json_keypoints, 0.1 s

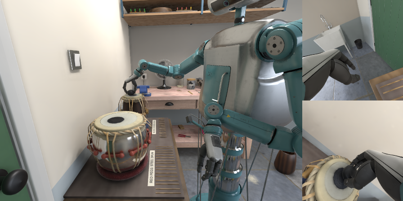R 524 -451 295, 0 0 -100, 98 -21 0, 41, tips 14 17 124, 21 74 125, 4 74 125. L 270 238 140, 34 0 -94, 0 -100 0, 11, tips 15 -29 125, 15 -65 126, 6 -44 74. Base. Camera 482 638 526, -10 -96 -27, -99 11 -3
{"right": {"points": [523.6, -450.6, 415.0, 494.1, -444.1, 294.9, 554.1, -457.0, 295.1], "thumb": [13.7, 17.5, 123.8], "index": [21.0, 74.1, 125.0], "middle": [3.6, 73.6, 124.8]}, "left": {"points": [228.3, 238.3, 252.4, 269.6, 223.0, 139.7, 269.6, 253.7, 139.7], "thumb": [14.7, -28.6, 124.8], "index": [15.4, -64.9, 125.6], "middle": [6.4, -43.7, 74.4]}, "base": [0.0, 0.0, 0.000]}

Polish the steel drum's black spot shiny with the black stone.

{"right": {"points": [509.8, -416.3, 404.9, 486.5, -411.8, 285.0, 532.0, -421.4, 284.8], "thumb": [18.1, 59.3, 108.9], "index": [19.8, 47.9, 117.2], "middle": [5.0, 59.9, 120.6]}, "left": {"points": [229.7, 238.1, 252.2, 270.8, 223.0, 139.5, 270.8, 253.3, 139.5], "thumb": [14.9, -28.6, 124.9], "index": [15.3, -64.7, 125.6], "middle": [6.4, -43.8, 74.5]}, "base": [0.1, -0.1, 0.000]}
